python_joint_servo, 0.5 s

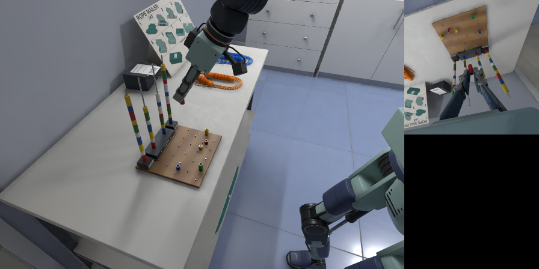R joints -8 29 -29 112 51 18 -45, 598 -149 1025, 48 -11 -87, 24 97 1, 12. Torso joints 421. Camera 482 362 1379, 9 -71 -70, -99 -11 -1
arm.servo_j([-0.144, 0.500, -0.503, 1.955, 0.886, 0.318, -0.788])
arm.gripper.move(0.012)
torso.move(0.421)

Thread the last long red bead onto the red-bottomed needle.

arm.servo_j([-0.315, 0.555, -0.727, 1.647, 0.661, 0.611, -0.450])
arm.gripper.move(0.010)
